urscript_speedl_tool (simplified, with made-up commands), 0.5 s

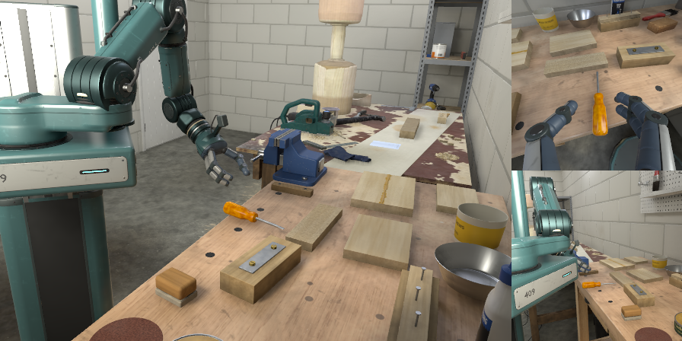R -35 314 870, 65 57 -51, -62 0 -79, 50, tips 0 -33 122, 10 32 123, -10 32 123. Camera 417, 1 33 94, 100 -3 0

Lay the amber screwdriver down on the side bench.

halt
